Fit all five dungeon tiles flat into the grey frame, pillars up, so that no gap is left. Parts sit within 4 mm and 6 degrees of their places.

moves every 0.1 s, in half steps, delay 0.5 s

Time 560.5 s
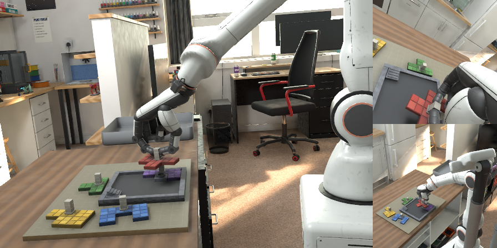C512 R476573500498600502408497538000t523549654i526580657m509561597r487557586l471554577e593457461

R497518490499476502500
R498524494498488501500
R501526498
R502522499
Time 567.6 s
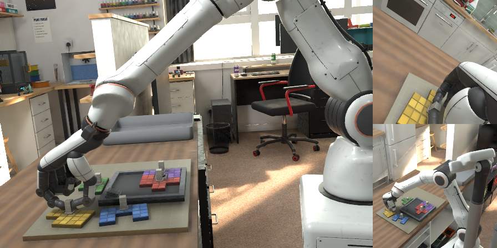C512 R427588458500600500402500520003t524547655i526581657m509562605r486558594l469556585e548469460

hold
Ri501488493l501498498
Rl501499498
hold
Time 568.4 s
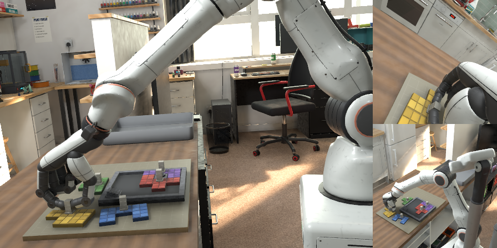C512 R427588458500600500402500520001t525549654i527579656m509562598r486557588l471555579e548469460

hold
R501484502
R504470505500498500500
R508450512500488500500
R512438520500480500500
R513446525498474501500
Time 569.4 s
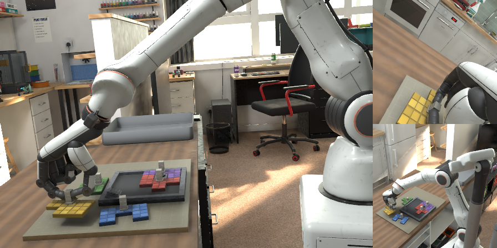C512 R428579461499600501401499512001t525549654i526579656m509562598r486557588l471554578e553466461

R517494531498468501500
R516496533498466501500
R518498534498464501500
R522498542498456501500
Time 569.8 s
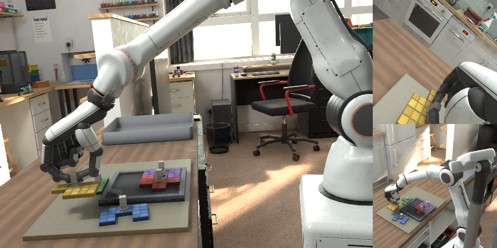C512 R430574465500600501400500493001t525549654i526579656m509562598r486557588l471554578e555465464

R526498547498448501500
R527498553498444499500
R529500558499438498500
R530502560499436498500
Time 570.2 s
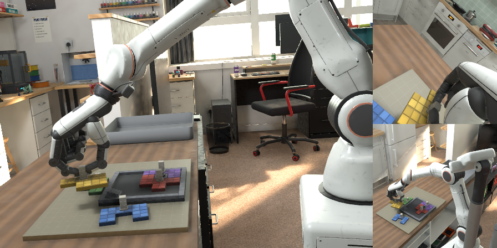C512 R433572473498600500406498466001t525549654i526579656m509562598r486557588l471554578e555466469

R532502562498434499500
R531508560497436497500
R531514560499438496500
R527522553499444496500
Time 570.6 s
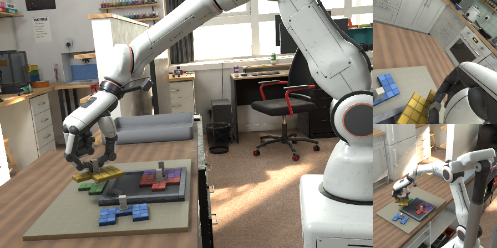C512 R438572482498600499424498435001t525549654i526579656m509562598r486557588l471554578e552468475

R525528545501452496500
R519532532501464496500
R512528520501478496500
R507520510501490496500
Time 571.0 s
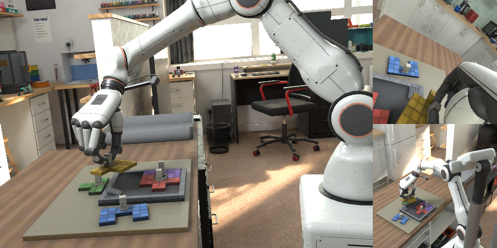C512 R444574496497600497469496405001t525549654i526579656m509562598r486557588l471554578e540479487

R505512503
R504504501501500498500
hold
hold
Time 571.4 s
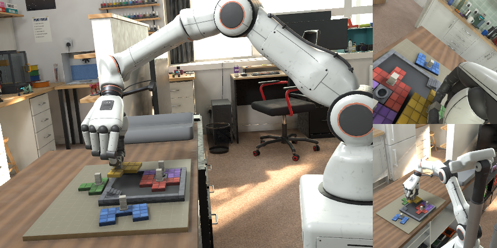C512 R448580503498600496497496400001t525549654i526579656m509562598r486557588l471554578e533488493

R502500499504498499500
R502504499506498498500
R502506499507498496500
R502506499
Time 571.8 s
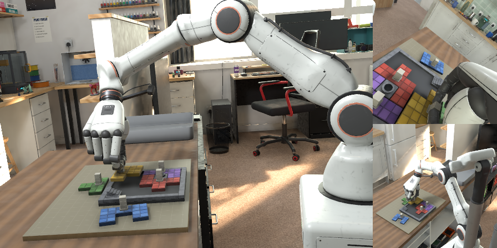C512 R448581504500600496498496400001t525549654i526579656m509562598r486557588l471554578e532490493

R501504498
R502506499
R502508499
R502508499
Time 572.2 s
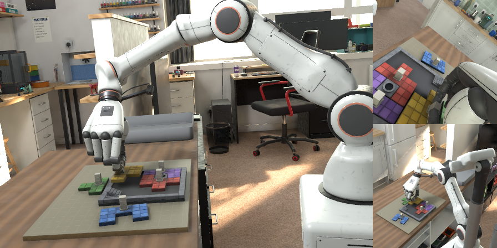C512 R448582504501600500499500400001t525549654i526579656m509562598r486557588l471554578e531490492

R502506499
R502506499
R502506501
R502504501
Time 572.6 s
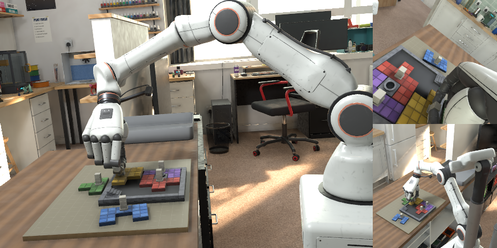C512 R448584504502600501499501400001t525549654i526579656m509562598r486557588l471554578e531490492

R502502499
hold
hold
R502502499t501508497i502493496l500499500
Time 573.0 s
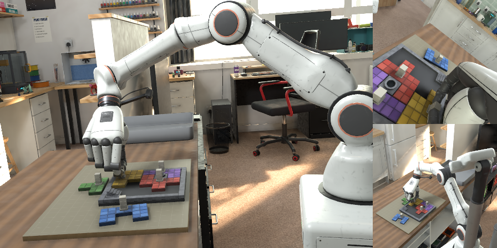C512 R448586504502600500499500400001t525549654i526579656m509562598r486557588l471554578e530491493

Rt500501499i500499499l500499500
Rt500499500i500501500l501500500
Rt500498500i499501500l501501500
Rt500498500i500502500
R502496499t500498500i500503500
R502486499t500493500i499510500m500500502r500500502l500500502
R501472498t499489501i498514500m500500503r500500503l500501504
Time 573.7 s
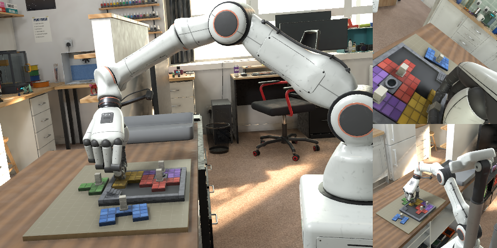C512 R448587504502600500499500400002t525548654i526580656m509562598r486557588l470554578e530491493

R504458491501498502500t499493501m499500506r500500503l500501504
R504448478r500500503l500501504
R508456456500496500500m500500504r500500503
R513476434500492500500m500500502
R518492408500490500500
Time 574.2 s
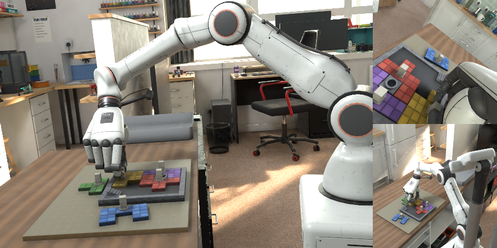C512 R448586504502600500499500400009t525544654i526585656m509562598r486557588l470554579e530491493

R521500392498490501500
R523506383498488501500
R522510386498488501500
R520510401498490501500
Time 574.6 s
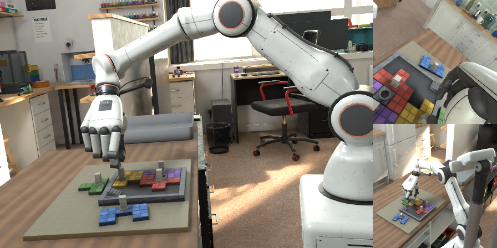C512 R449577499501600501501501400021t524536655i524596656m509562604r486557593l470555584e533486489

R515510421498492501500
R512506447498494501500
R508502469
R505500488
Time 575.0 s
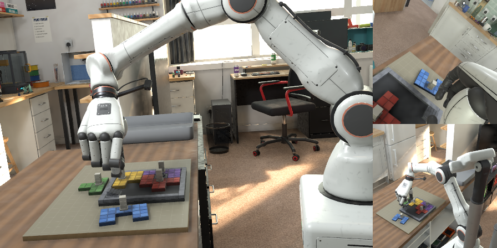C512 R453577477500600501509501400021t524536655i524596656m509562605r486557594l470555584e537478479

hold
hold
R502508501t500503500i500498501
R504520501t500505500i500496501
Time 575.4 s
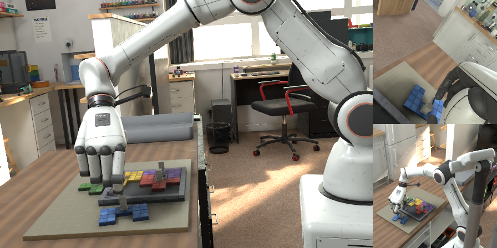C512 R457579458500600501516501401021t524537655i524596656m509562605r486557594l470555584e540475471

R504530501i500495500
R502532499i501494500
R502526499t501502500i501494500
R502518501i501495500
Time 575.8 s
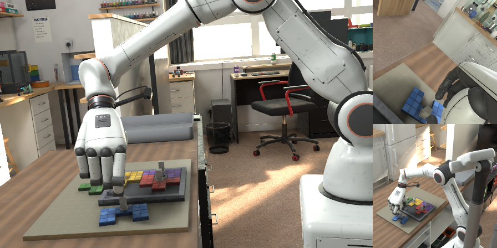C512 R457580457500600501516501401021t524537655i524596656m509562605r486557594l470555584e539475471

R502508501t500502500i500494500
Rt500503500i501494500
Rt500504500i501494500
Rt500504500i501494500
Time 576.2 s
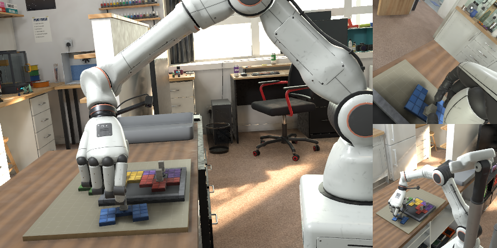C512 R457586457500600500516500401013t524542655i525590657m509562605r486557594l470555584e537477472

Rt500504500i500494500
Rt500500499i500499499
Rt501505497i501495496m500500498r500500498l500500499
Rt501511495i502490493m500499495r500500496l501500496
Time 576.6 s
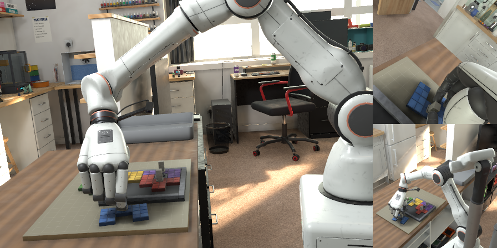C512 R457588457500600500516500401007t524544655i525584657m509561605r486557594l470555584e537477472

Rt501514494i502486492r500500496l501501496
Ri502487493m500500495r500500496l501501496
Rt502514494i503486493m500500496r499500497l502499497
Rl502498498
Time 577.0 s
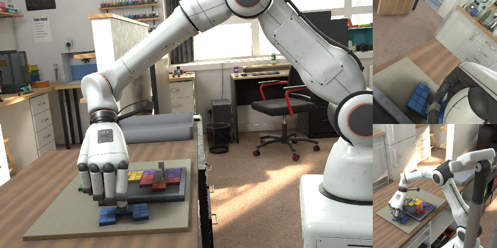C512 R457588457500600500516500401003t524547655i526580658m509562605r486557594l470555584e537477472

Rl501498498
Rr500501499l501499499
hold
hold
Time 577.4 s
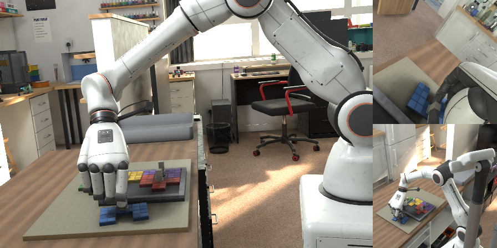C512 R457588457500600500516500401001t524548654i526579656m509561599r486557588l470556579e537477472

hold
hold
hold
hold
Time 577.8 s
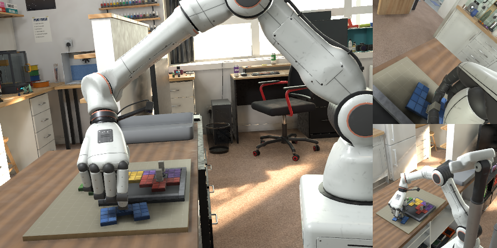C512 R457588457500600500516500401000t525548654i527579656m509561597r486558587l471554577e537477472

R502486501
R502472501500502500500
R503450503500512500500
R505436505500522500500
R508438508500536500500
R512454511500548500500
R515474515498556501500
R516488514499560502500
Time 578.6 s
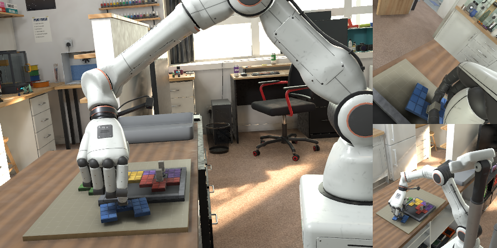C512 R457583457500600500512500401000t524548654i527579657m509561597r486558587l471554577e540475472

R516496514501562502500
R516498512501564502500
R516498514501562502500
R516498514501562502500
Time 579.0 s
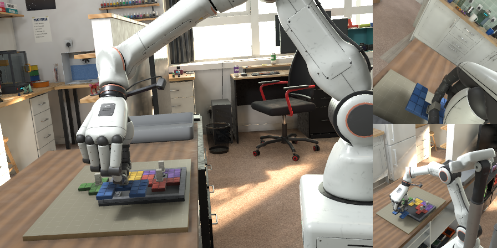C512 R459573459500600500478500402000t524548654i527579657m509561597r486558587l471554577e552467471

R516498514501564502500
R516498512501564504500
R514496513503558503500
R513498511502550501500
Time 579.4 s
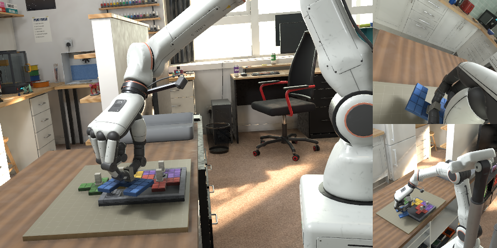C512 R462573462500600499436499423000t524548654i527579657m509561597r486558587l471554577e567461468

R511498509502544501500
R508498508502536501500
R508498506502530501500
R508500506502528499500
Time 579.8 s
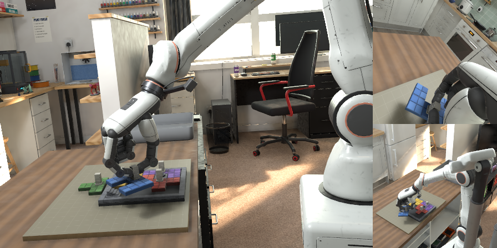C512 R465573465499600498410498456000t524548654i527579657m509561597r486558587l471554577e578458465

R508500506502528499500
R505498505502528499500
R505498505502526499500
R505498505502526499500
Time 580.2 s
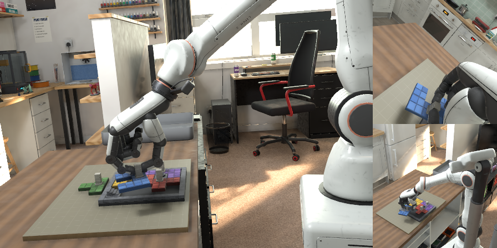C512 R467572467498600499401498489000t524548654i527579657m509561597r486558587l471554577e588457462

R506498507502524501500
R508498506502526501500
R508500506500532500500
R508500506500534500500
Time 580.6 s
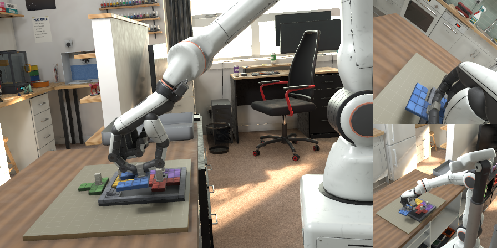C512 R468573468498600499400498508000t524548654i527579657m509561597r486558587l471554577e590457461

R507498509502534499500
R509498510502542499500
R512498511502556499500
R514498513502564499500
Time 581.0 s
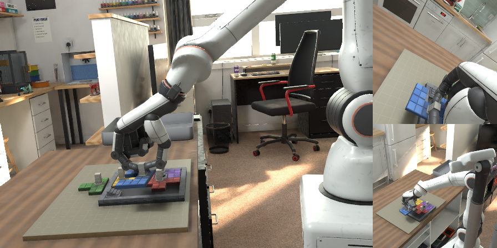C512 R469573469498600500405498530000t524548654i527579657m509561597r486558587l471554577e593457461

R514498513502564499500
R515502515502564499500
R515504515501562498500
R514508513499564498500
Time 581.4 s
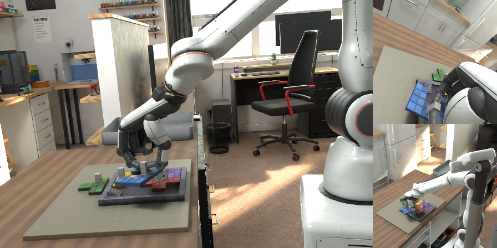C512 R471573471498600501416498555000t524548654i527579657m509561597r486558587l471554577e592457461

R514512513499562498500
R513520511501558498500
R511528509501548498500
R510530507499536496500
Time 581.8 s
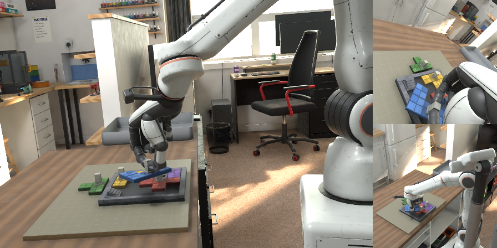C512 R474572474497600502451497587000t524548654i527579657m509561597r486558587l471554577e585457460

R508528506499524498500
R505520503499512498500
R502510501
R502504501
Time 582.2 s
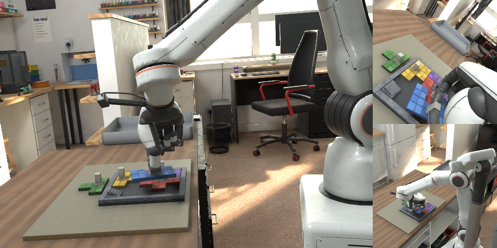C512 R476576477498600504497496600000t524548654i527579657m509561597r486558586l471554577e570460457

hold
hold
hold
R502500499502502501500
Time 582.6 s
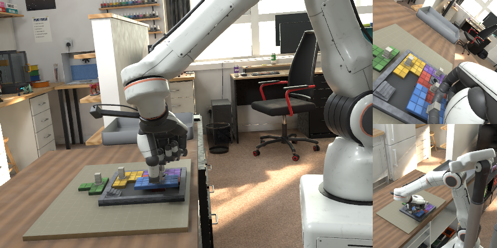C512 R477581477500600503509497600000t524548654i527579657m509561597r486558586l471554577e564462456

R500504500507506502500
R500508500507506502500
R502508501
R502506501
R502506501
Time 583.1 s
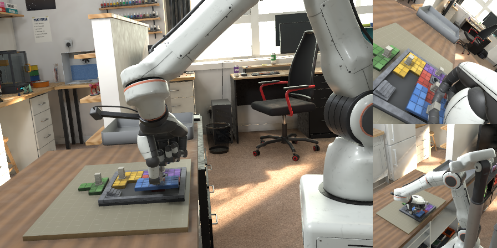C512 R477582477500600504509496599000t524548654i527579657m509561597r486558586l471554577e564462456

R502508501
R502508501
R500508500
R500506500
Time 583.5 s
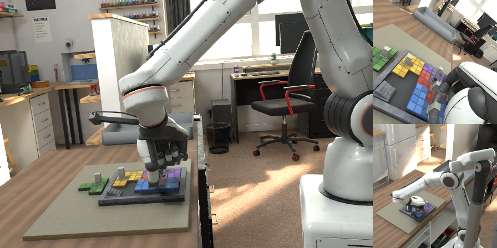C512 R477583478499600507512493599000t524548654i527579657m509561597r486558586l471554577e562463455

R502504501
R502502501
R502502501
hold
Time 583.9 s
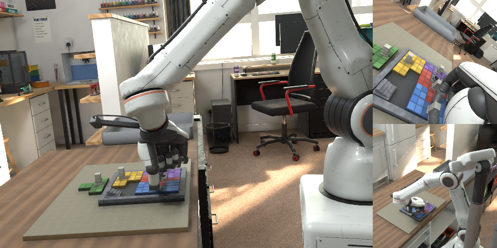C512 R477585478499600507512493599000t524548654i527579657m509561597r486558586l471554577e561463455

hold
R502498501
hold
hold
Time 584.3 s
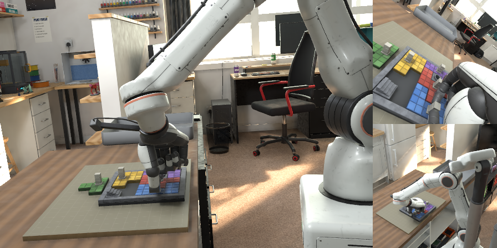C512 R477587478499600507512493599000t524548654i527579657m509561597r486558586l471554577e560463455

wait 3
R500500500t501508497i501492496l500499500
Rt500501499i500498499l500499500
Rt500499500i500501500l500501500
R502500501t500498500i500502500l501501500
Rt500498500i500502500
R502496501t500498500i500502500
R502486501t500493500i498510499m500500503r500499502l500500502
R501474502t500489501i498514499m500500505r500500503
R491458507t500492501i498512500m500501506r500500503l500500503
R480450512500498500500t500498500i498506500m500501505r500500503
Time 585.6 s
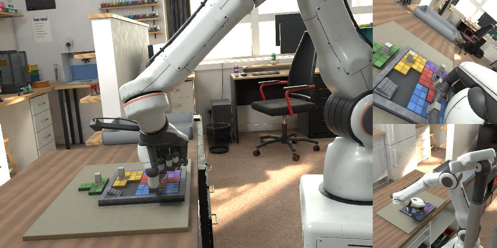C512 R477587477499600507512493599004t524546654i527581657m509561597r486558586l470554577e560463455

R461460525498496501500t500501500r500500503l501500502
R442480537496494499500i499500500r500500503l501500502
R420496550496492499500r500500503
R406504558496490501500l500501502
